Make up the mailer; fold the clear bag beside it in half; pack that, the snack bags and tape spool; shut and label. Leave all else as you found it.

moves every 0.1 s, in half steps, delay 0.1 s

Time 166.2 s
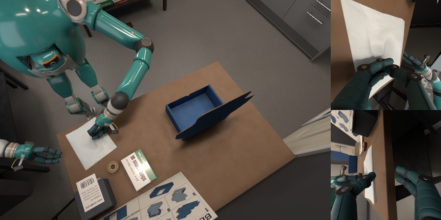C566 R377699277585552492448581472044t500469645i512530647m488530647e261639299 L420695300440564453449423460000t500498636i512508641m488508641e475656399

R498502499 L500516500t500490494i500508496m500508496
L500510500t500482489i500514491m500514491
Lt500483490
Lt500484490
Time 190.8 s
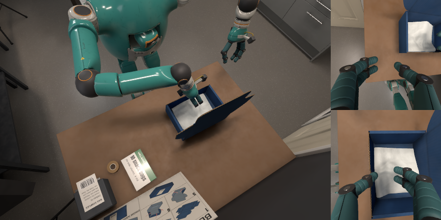C566 R533671339535593511546493412034t500474645i512525646m488525646e438620325 L578657385500593462410484459035t500527646i512474647m488475647e594606479

hold
hold
R466500472501516502500t500496500i500505500m500505500
R432500446503532505500t500487500i500513500m500513500e432488484
R418498434503536505500t500479500i500521500m500521500e421486485
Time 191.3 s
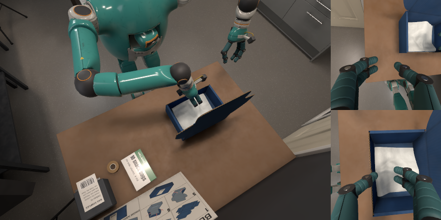C566 R530671337534593510542494410036t500473645i512526646m488526646e436620325 L578658385500593462410483459035t500527646i512474647m488475647e594606479

R420496437503536505500t500475500i500525500m500525500e420484491
R422496437503538505500t500476500i500527500m500527500
R422500437503538505500t500479500i500524500m500524500
R420500437505536505500t500486500
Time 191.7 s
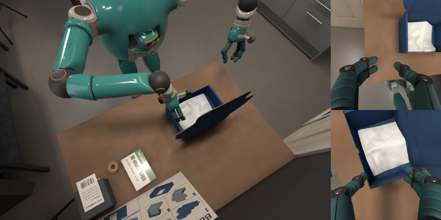C566 R512670323533594502515497401089t500446646i512553647m488553647e418616322 L578657385500593462410483459035t500527646i512474647m488475647e594606480

R420498437505536505500t500490499
R420498437503538505500
R422498437503538505500t500498500
R430498435502536507500
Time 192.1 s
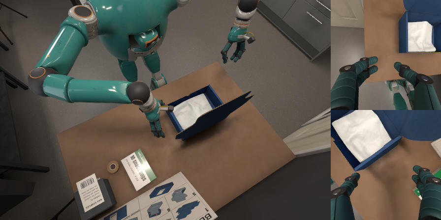C566 R494670309530595496487500401119t500431645i512568647m488568647e403615323 L578658385500593462410483459035t500527646i512474647m488475647e594606479

R437500433502536507500e469490508
R446502433503538505500e482490505
R456502432503538505500
R467504431503538505500
